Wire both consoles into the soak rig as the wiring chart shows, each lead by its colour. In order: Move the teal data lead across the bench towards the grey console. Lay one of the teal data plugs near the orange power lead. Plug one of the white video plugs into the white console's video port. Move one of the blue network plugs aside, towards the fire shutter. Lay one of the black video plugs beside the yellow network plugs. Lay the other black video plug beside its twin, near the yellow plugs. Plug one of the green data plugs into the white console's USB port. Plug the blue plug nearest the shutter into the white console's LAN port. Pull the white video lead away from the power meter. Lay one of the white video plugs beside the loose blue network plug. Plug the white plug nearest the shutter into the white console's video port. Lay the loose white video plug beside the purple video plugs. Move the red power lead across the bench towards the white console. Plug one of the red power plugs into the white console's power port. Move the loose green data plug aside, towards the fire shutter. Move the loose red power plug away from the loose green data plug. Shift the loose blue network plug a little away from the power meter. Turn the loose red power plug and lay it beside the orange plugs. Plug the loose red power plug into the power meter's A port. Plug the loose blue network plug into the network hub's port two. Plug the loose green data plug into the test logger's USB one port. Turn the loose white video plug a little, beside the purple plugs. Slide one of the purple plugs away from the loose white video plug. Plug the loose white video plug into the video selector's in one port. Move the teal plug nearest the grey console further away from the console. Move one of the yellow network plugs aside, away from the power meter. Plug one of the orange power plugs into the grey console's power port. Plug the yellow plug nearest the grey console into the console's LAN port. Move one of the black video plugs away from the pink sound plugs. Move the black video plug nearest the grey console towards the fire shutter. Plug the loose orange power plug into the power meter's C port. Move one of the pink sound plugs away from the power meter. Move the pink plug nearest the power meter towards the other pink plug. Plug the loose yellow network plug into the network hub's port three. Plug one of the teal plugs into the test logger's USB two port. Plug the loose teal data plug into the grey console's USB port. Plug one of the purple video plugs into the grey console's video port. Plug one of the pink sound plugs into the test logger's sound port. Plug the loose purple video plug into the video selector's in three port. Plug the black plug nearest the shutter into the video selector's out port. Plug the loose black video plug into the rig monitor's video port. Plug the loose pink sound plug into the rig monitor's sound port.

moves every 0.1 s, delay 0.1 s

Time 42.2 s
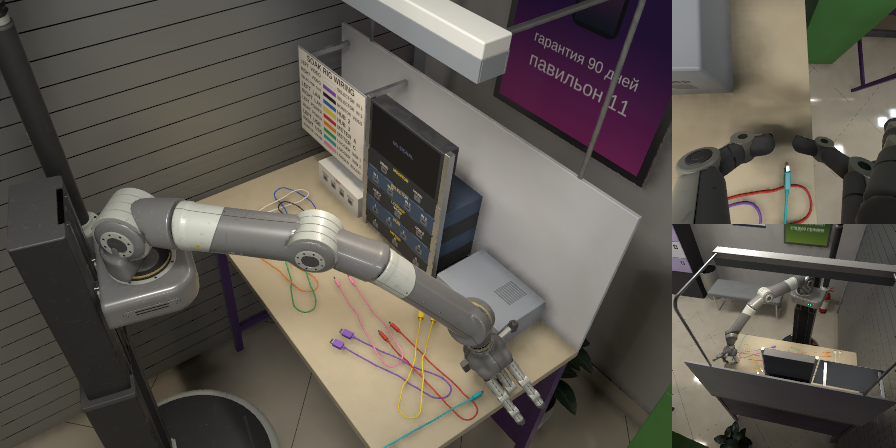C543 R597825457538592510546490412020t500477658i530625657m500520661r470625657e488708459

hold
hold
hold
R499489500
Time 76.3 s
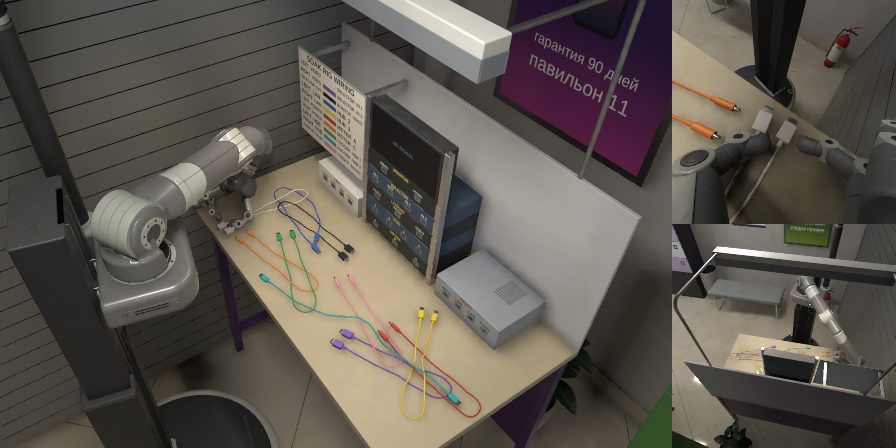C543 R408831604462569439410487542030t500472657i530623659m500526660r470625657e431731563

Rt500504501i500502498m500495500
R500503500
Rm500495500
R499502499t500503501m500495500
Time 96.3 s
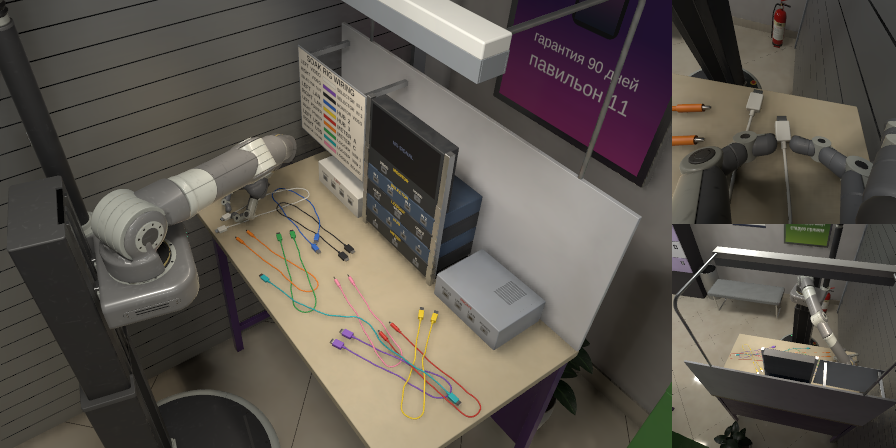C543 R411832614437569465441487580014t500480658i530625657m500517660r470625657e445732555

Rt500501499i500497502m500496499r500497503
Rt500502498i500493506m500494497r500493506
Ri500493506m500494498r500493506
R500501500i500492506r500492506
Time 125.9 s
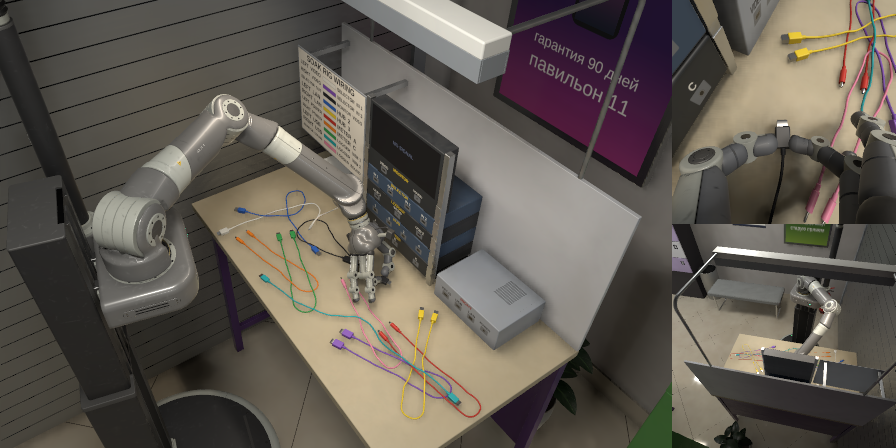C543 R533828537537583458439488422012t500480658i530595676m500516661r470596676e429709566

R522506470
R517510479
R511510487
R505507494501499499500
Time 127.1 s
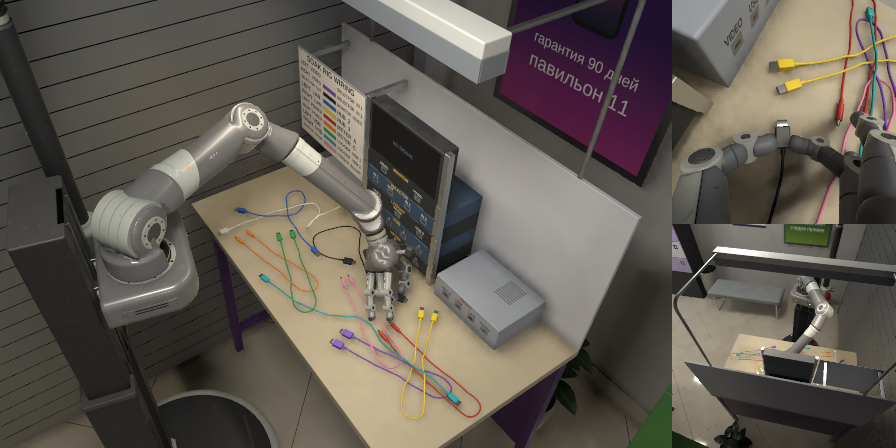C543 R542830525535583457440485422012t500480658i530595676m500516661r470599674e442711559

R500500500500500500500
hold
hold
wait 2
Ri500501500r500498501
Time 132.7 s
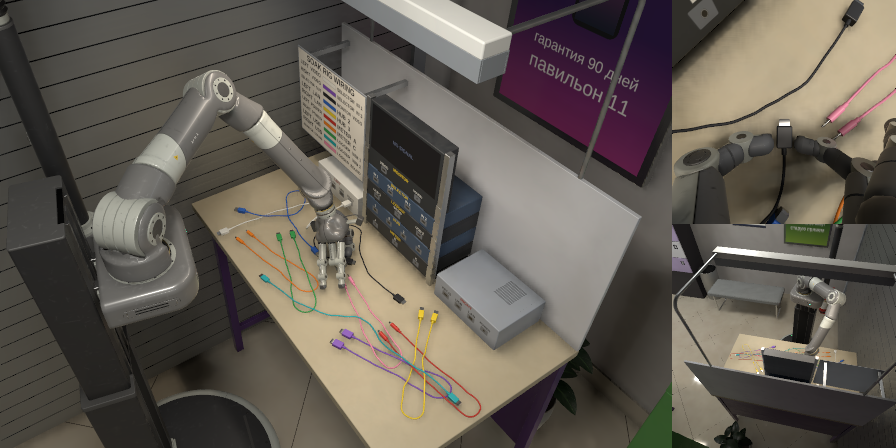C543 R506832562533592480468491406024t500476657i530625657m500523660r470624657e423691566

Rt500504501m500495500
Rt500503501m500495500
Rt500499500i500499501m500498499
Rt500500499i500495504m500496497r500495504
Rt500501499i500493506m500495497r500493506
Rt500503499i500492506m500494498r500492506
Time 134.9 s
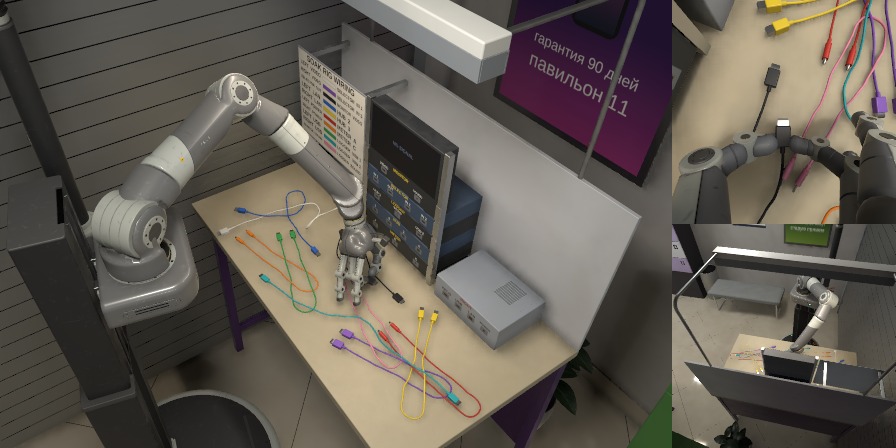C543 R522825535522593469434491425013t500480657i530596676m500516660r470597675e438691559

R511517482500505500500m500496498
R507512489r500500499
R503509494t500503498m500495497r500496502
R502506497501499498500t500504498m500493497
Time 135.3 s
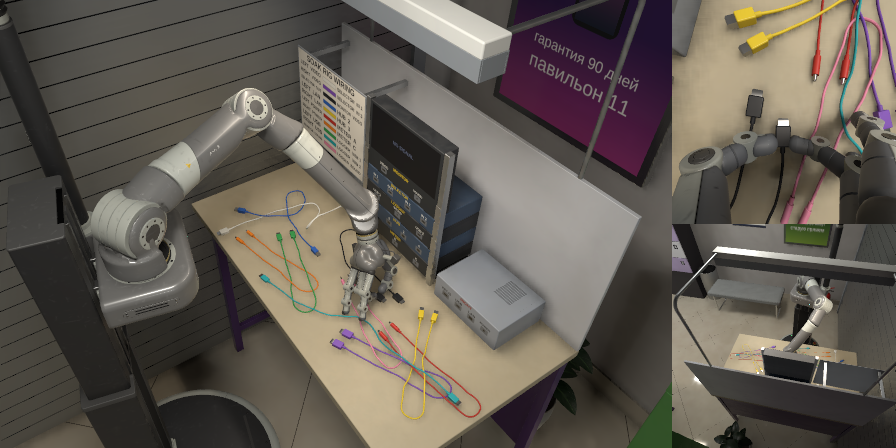C543 R528831526517593466427488432013t500480658i530595676m500516660r470601673e446698556

Rt500505498m500492496r500495503
R500505498t500505497i500499500m500491495r500494503
R500500500500500500500t500506497m500490495
Rt500507497m500489495
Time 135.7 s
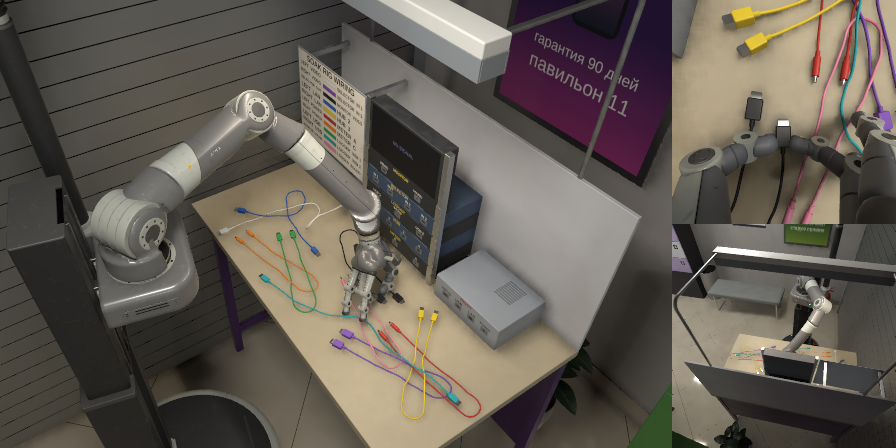C543 R528831526516593466427488433013t500480657i530595676m500516660r470602672e446699555

Rr500495503
hold
hold
hold
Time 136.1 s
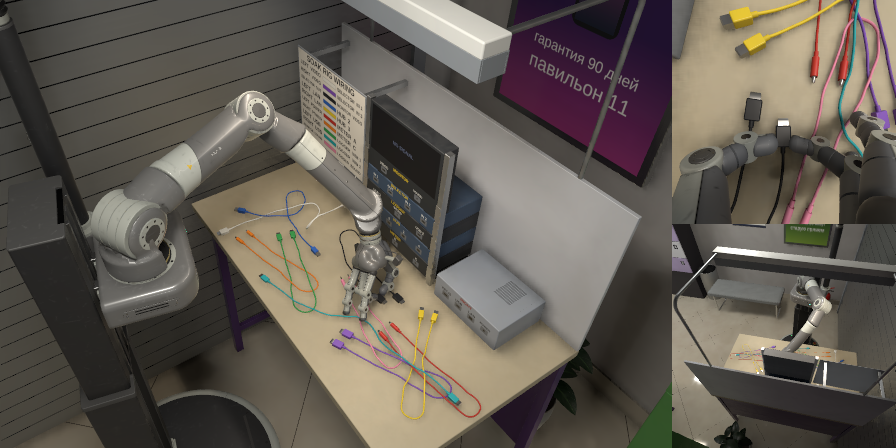C543 R528831526515593465427486433012t500480658i530594676m500516661r470599674e446699555

hold
R500500500500500500500
hold
hold
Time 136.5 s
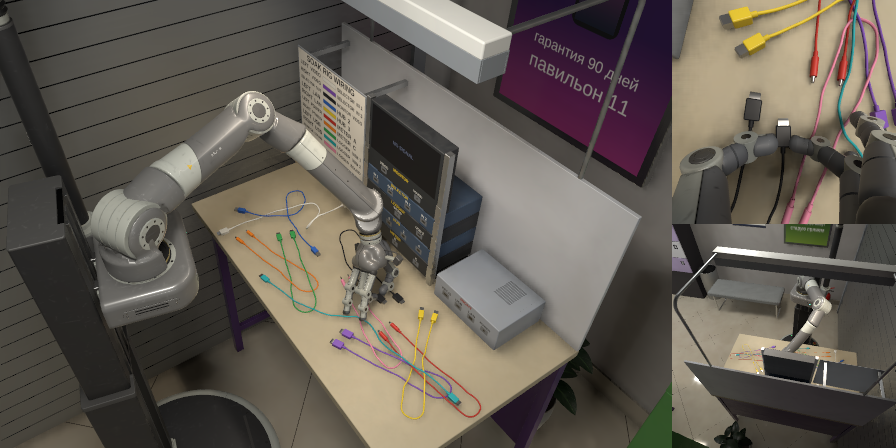C543 R528831526514593465426486434012t500480658i530594676m500516661r470598675e447699555

hold
hold
R500500500500500500500
hold
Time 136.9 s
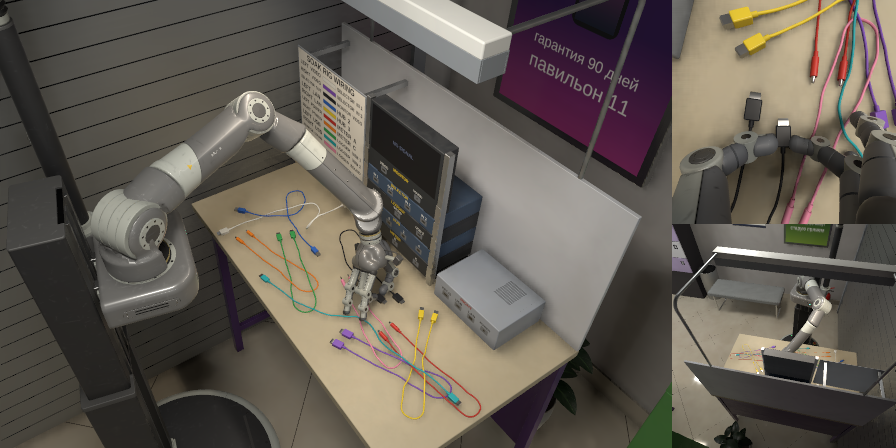C543 R528831526514593465427486434012t500480658i530594676m500516661r470598675e447699555

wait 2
Rt500504498m500493497r500498501
Rt500501500m500499500r500499500
Rt500499500m500501500r500501500
Rt500497500m500503500r500500501
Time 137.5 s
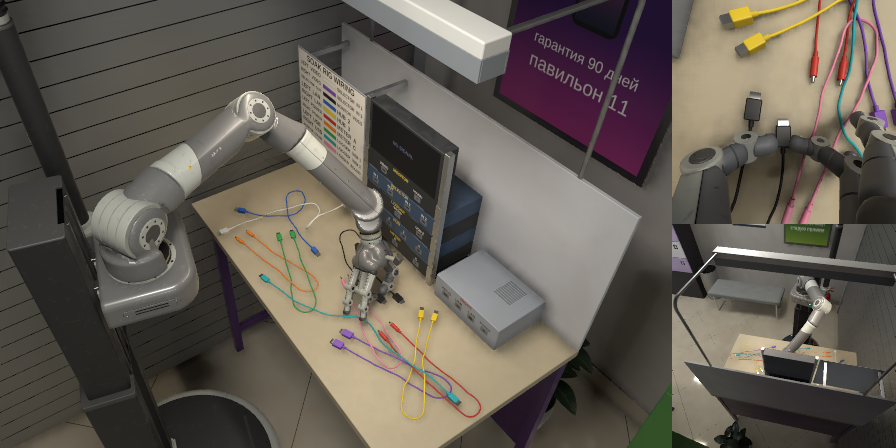C543 R528831526514593465427485434012t500480658i530594676m500516661r470598675e447699555

Rt500495500m500504500r500499500
Rt500495500i500506498m500506500r500503498
Rt500497500i500515492r500515490
Ri500517491m500503499r500516490
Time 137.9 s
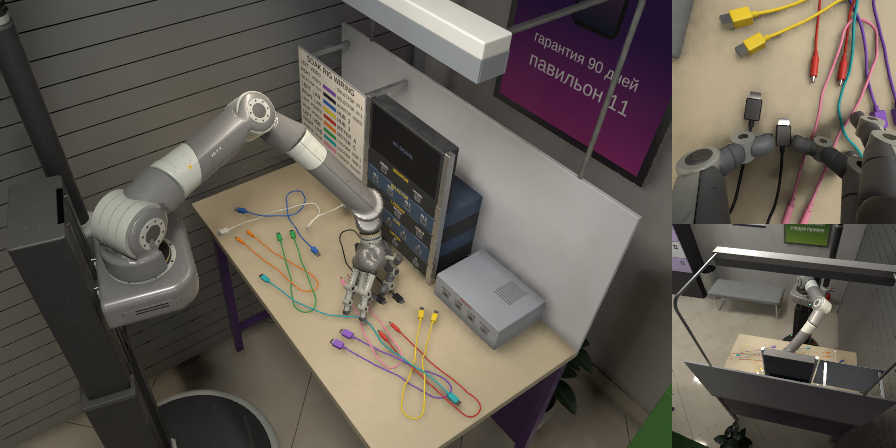C543 R528831526514593465427485434020t500477658i530596675m500520661r470599674e447699555

Ri500516490r500517489
Ri500515489r500511492
Ri500511491r500509493
Ri500508493
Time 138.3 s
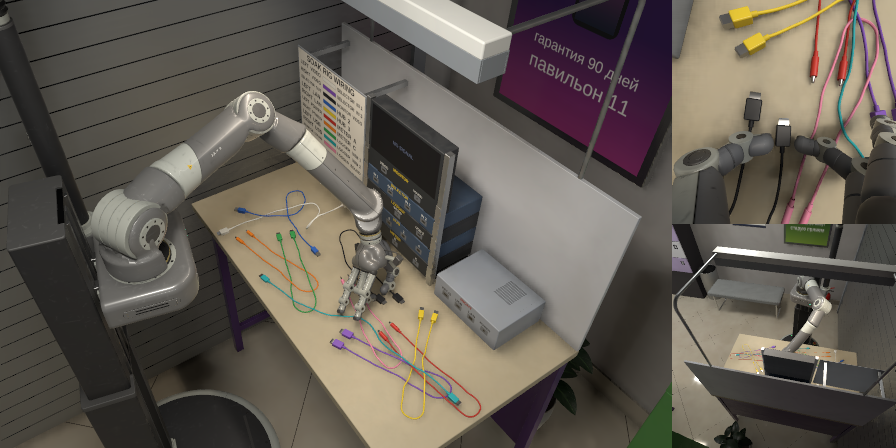C543 R528831526514593465427486434024t500475658i530616664m500523660r470619662e447699555

Rr500504497
hold
hold
R501504499501500499500
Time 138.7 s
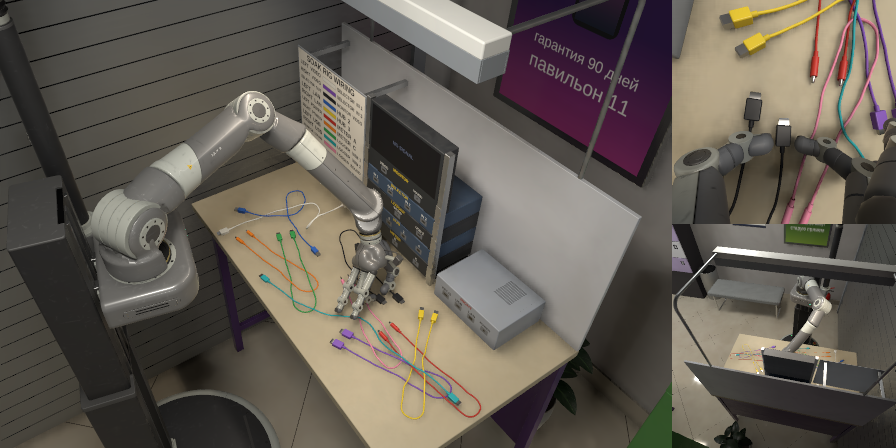C543 R528831526514593465427486434025t500475658i530624657m500523660r470625657e447699555

R501506499501499498500
R500501499
R499495500
R500488500
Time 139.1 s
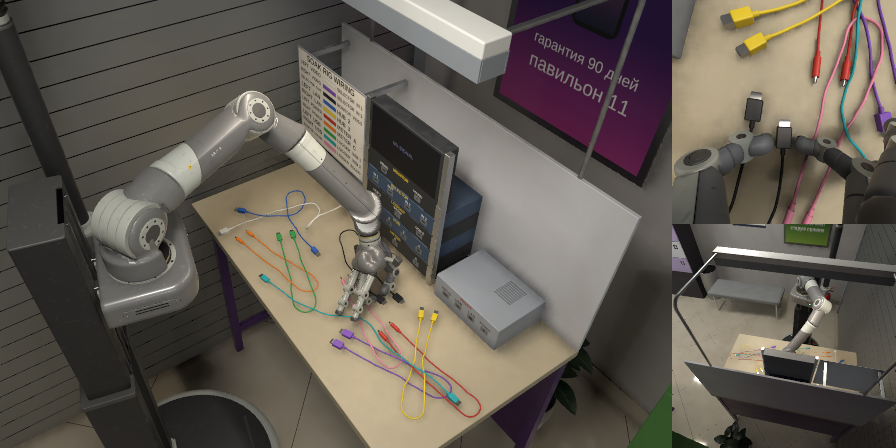C543 R528832526516593466427488433024t500475658i530624657m500523660r470625657e446699555

R500483500
R500488500
R500496500
hold
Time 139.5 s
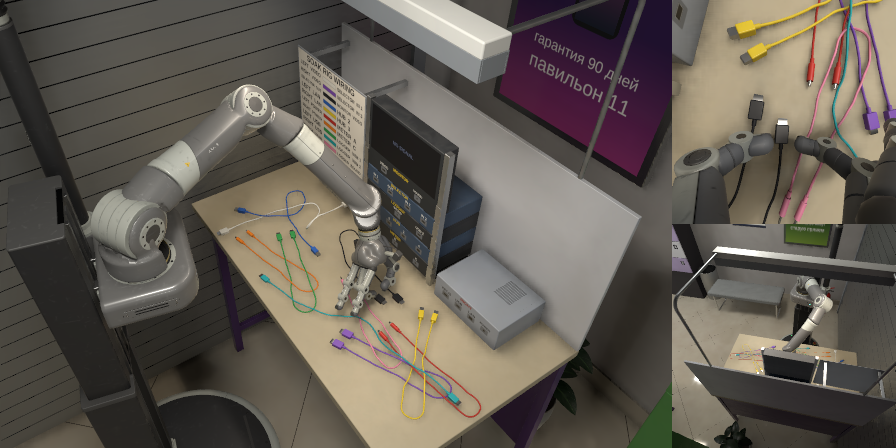C543 R528827526516593466427488433024t500475658i530624657m500523660r470625657e445695555

hold
R499487502
R498475506500498500500t500502499i500499501m500497499r500499501
R495473512499492499500t500502500i500501500m500498500r500500499
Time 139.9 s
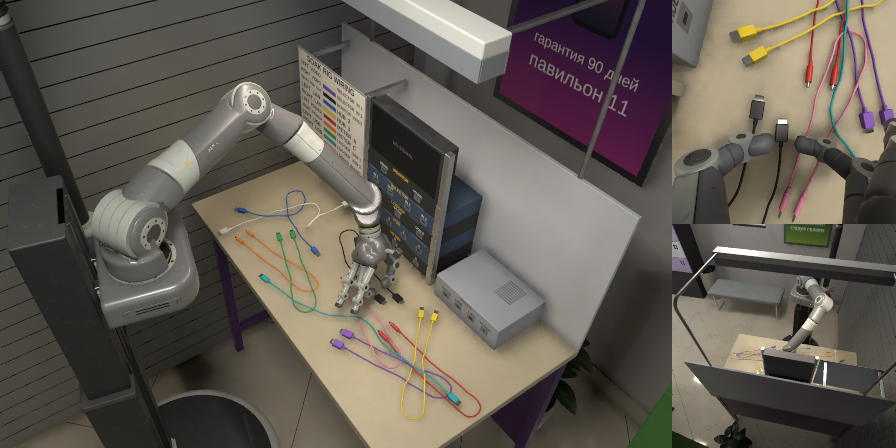C543 R528823526516593466427488433024t500475658i530624657m500523660r470625657e444694556

R493479515498486498500t500502499i500499501m500496499r500499501
R492484516498483498500t500501500i500501500m500499500r500501499
R492489516498483498500t500502500i500498502m500497499r500502498
R492491517498483498500t500500501i500501499m500501501r500503497
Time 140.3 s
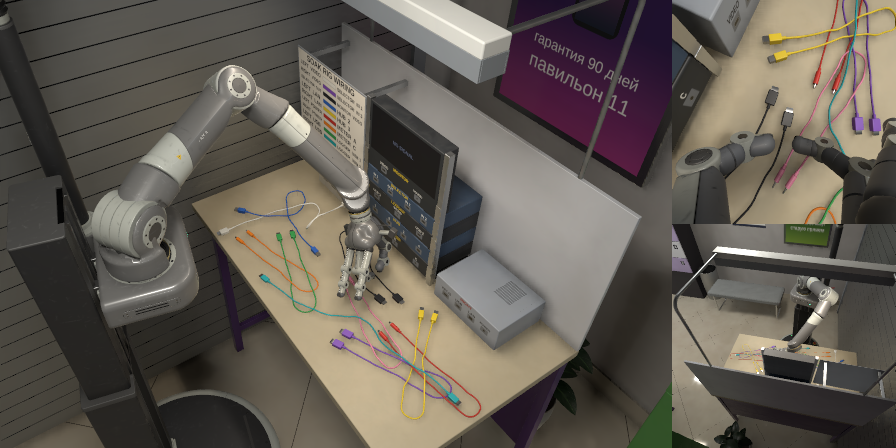C543 R525814533526591468443488419020t500477657i530624657m500520659r470622659e437684558

R491492519498482497500
R490493521498482497500r500504496
R490494522499482497500
R490495522499482497500
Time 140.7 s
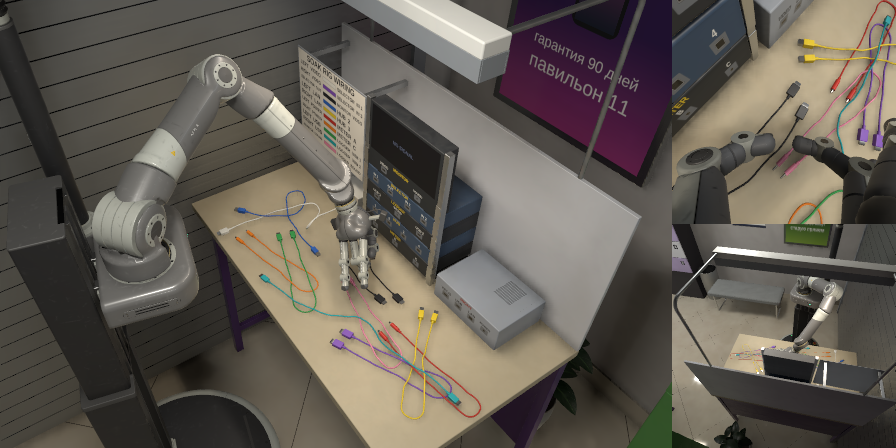C543 R522810542537589475467487406020t500477658i530625657m500520660r470622659e429678559

R489496522499482497500
R488496521499483497500r500504496
R488496519500483497500
R488497517500482497500
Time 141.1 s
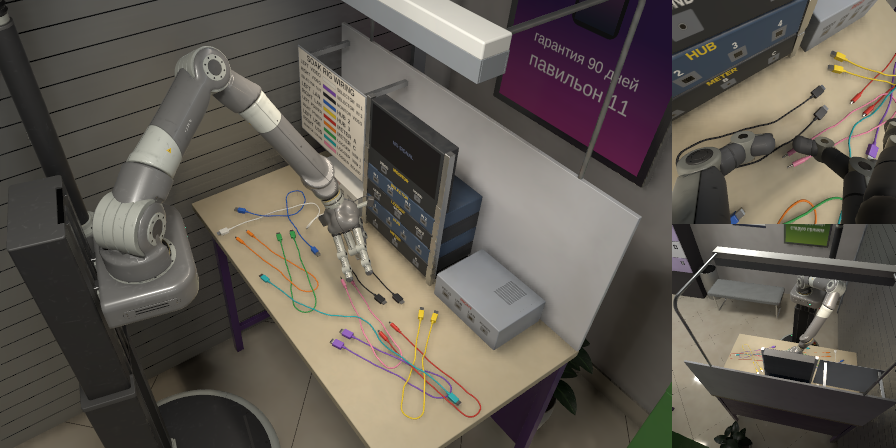C543 R517809552547587485493486401020t500477658i530625657m500521660r470622659e423672559

R488498517500482497500
R487498516501482497500
R487498515501482497500
R487498513501482498500
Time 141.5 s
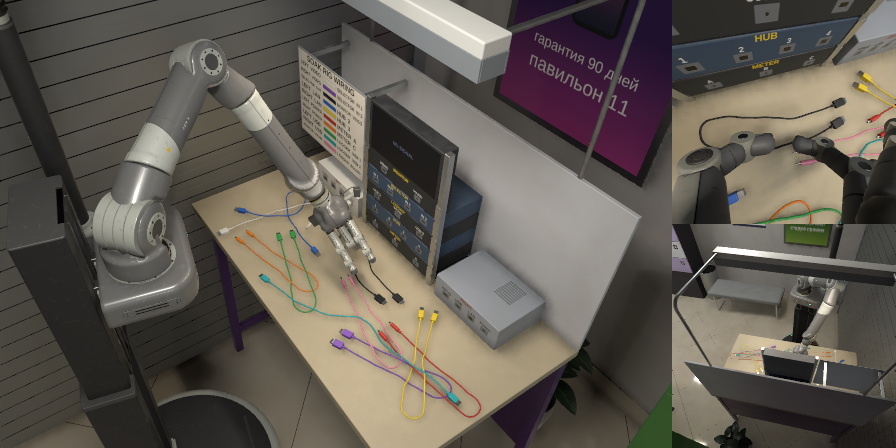C543 R511807560553585499521486403020t500477658i530625657m500521660r470622659e421666557

R486499512501482498500
R486499511502482497500e507491492
R486500510502483497500
R485500510502483498500
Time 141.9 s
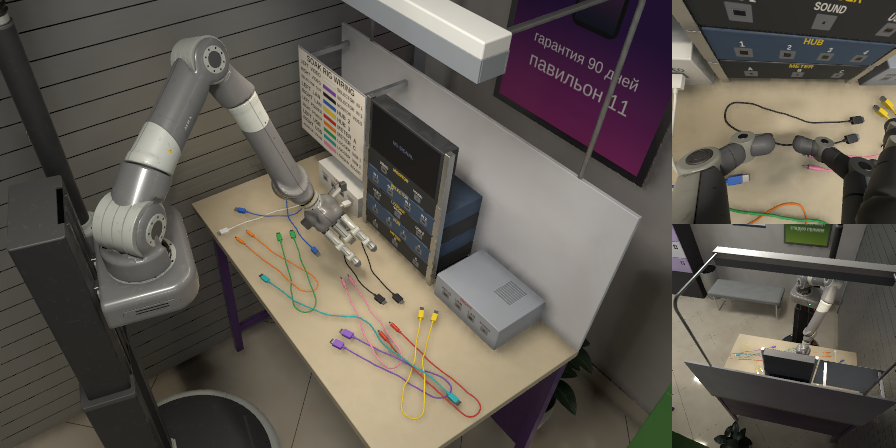C543 R505807565555582516546486412020t500477658i530625657m500521660r470622659e424662553

R483501509502482498500
R482502508502482498500
R481502509502482498500
R479502509503482499500
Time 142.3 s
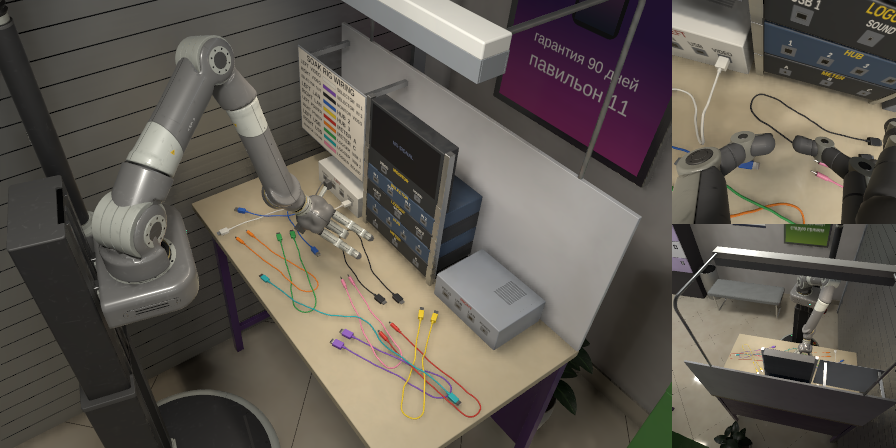C543 R497807570551580532568486428020t500477658i530625657m500521660r470622659e427660550

R477502508503482499500e509501496
R476503508503482499500e507503498
R474504508503481499500e508505499
R473504508503482499500
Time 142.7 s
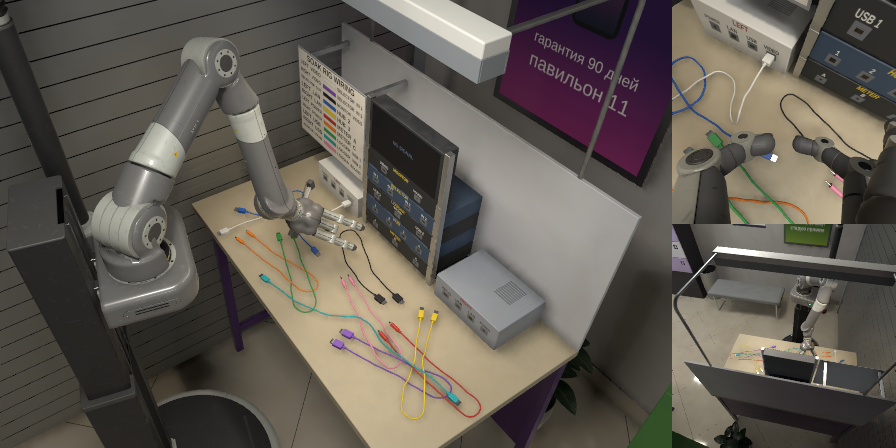C543 R487808575542577548585486449020t500477658i530625657m500521660r470622659e430660549

R473504508503482499500
R471505507503482499500
R470505507503482500500
R472506508503482500500e507510503
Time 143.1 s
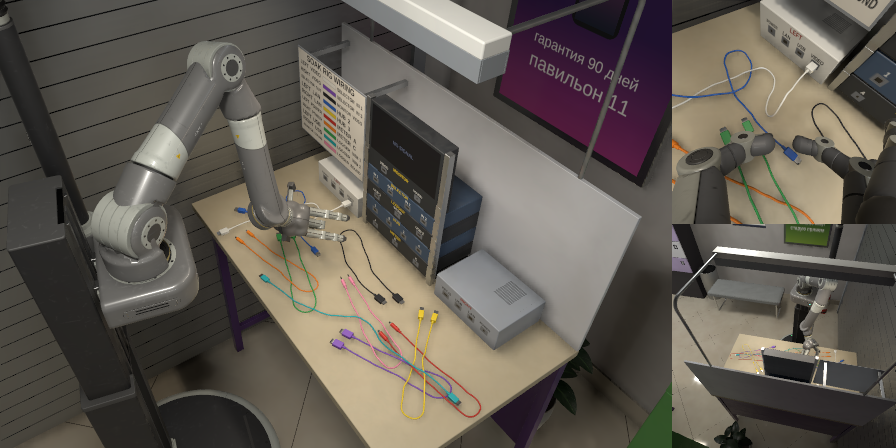C543 R474810579528574561595486473020t500477658i530625657m500521660r470622659e433663549

R474508506503482500500e507513504
R476509506503482500500e510515503
R478511506503482501500e511517503
R478517506503485501500e509522507
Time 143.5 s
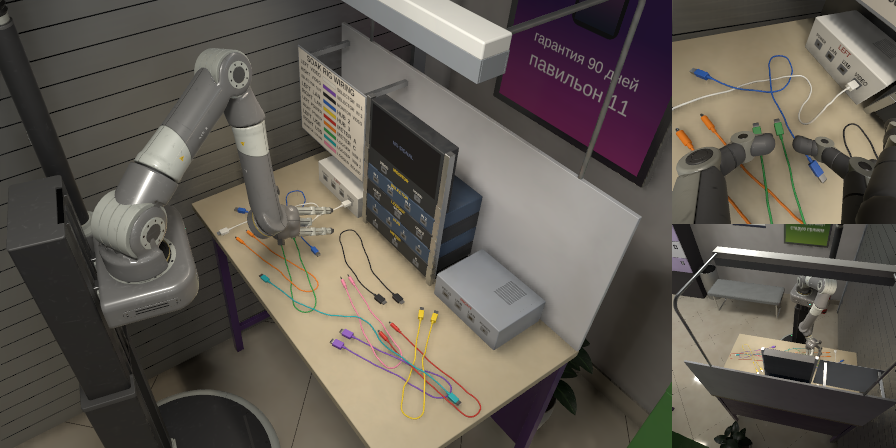C543 R462813582510571569599486500020t500477658i530625657m500521660r470622659e436668550

R478523506502489501500e506526509
R483525505501493500500e505527509
R491523502e505524507
R497513500e503514504
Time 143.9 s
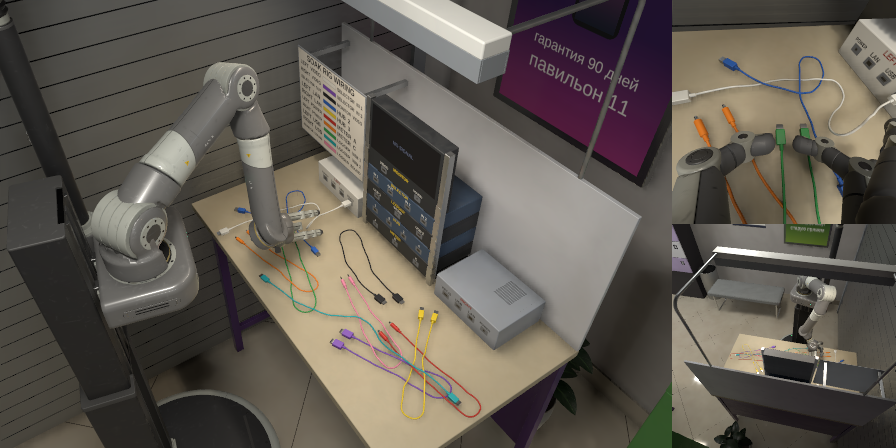C543 R453823585499570572598486514020t500477658i530625657m500521660r470622659e439678554

R500504499
hold
R500500500
R501501501
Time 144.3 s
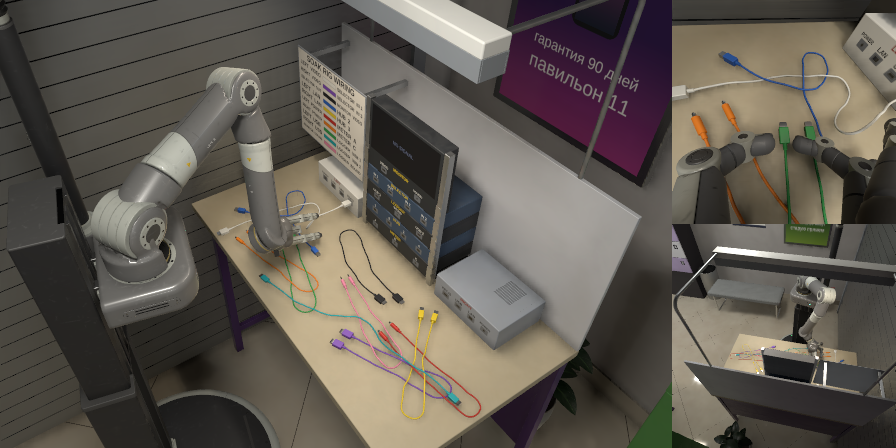C543 R453826584499569572598486514020t500477658i530625657m500521660r470622659e440682555

R503505504500501501500
R504510507
R503511505500501500500
R501509502
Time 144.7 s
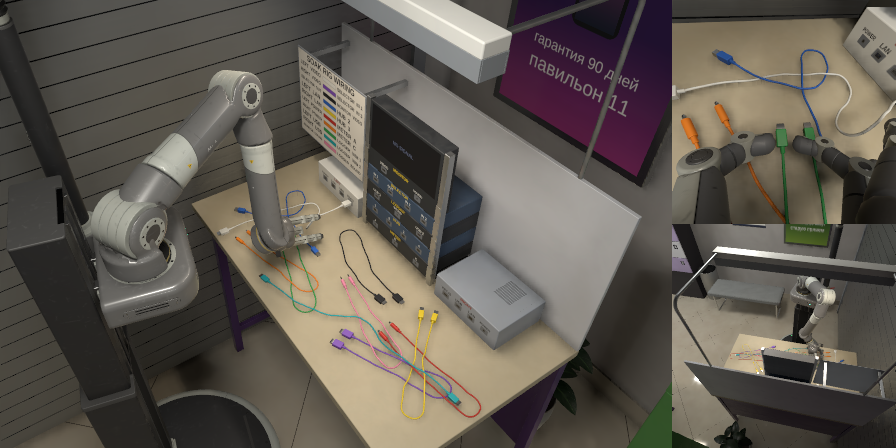C543 R454829587500569572598487513020t500477658i530625657m500521660r470622659e440684555

R498504500
R496501499
R493500498
R490500497e495501503
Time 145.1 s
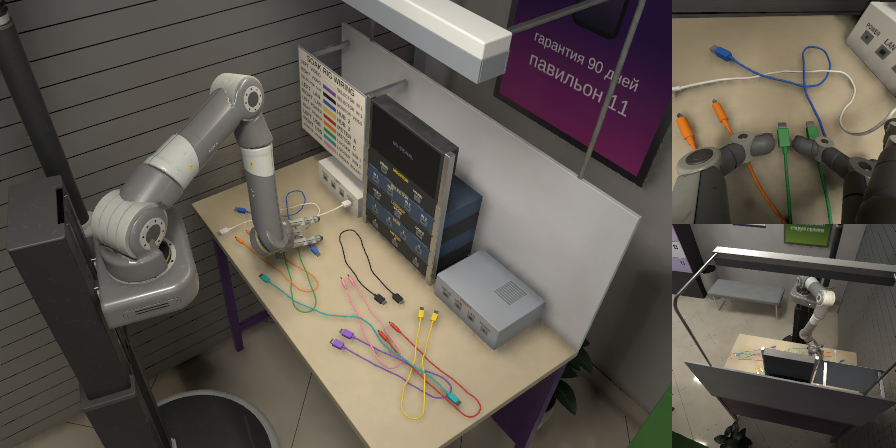C543 R453830587500569572598487513020t500477658i530625657m500521660r470622659e441686556

R488500496e495501503
R488500496e495501503
R492500498
R495499499
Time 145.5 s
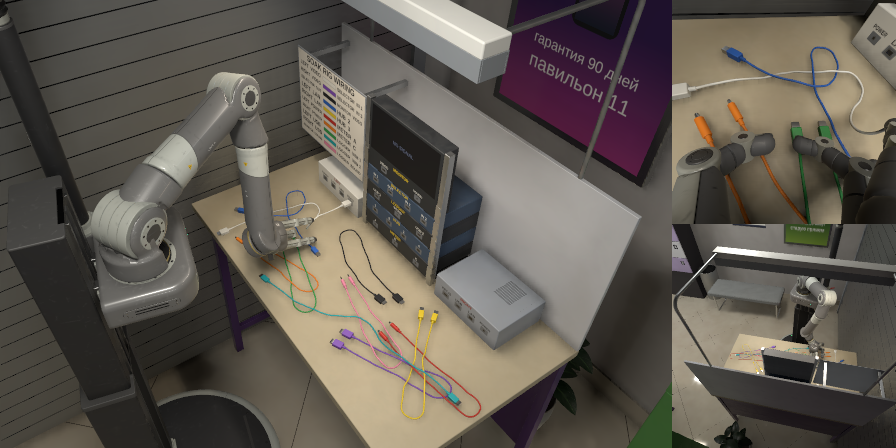C543 R448830585500569572598487513020t500477658i530625657m500521660r470622659e439686557

R500495500
R505491501
R514490502
R521492503
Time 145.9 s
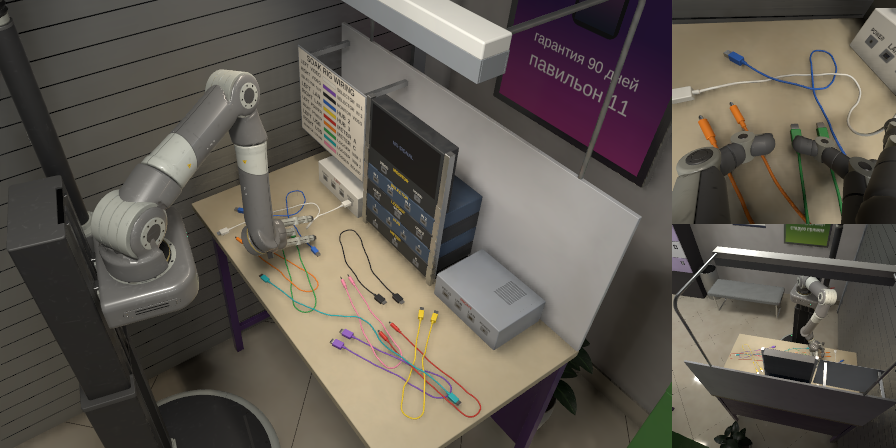C543 R449828585500569572598487513020t500477658i530625657m500521660r470622659e438684557

R525495503e506496495
R526497503e506499496
R526498503500499500500e508501495
R524498503e508501495
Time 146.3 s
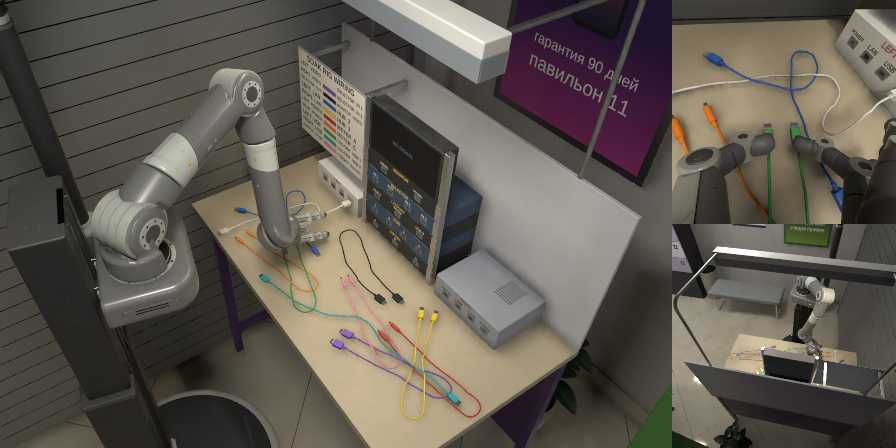C543 R460826587500569572598487513020t500477658i530625657m500521660r470622659e441682554

R516499502
hold
hold
hold
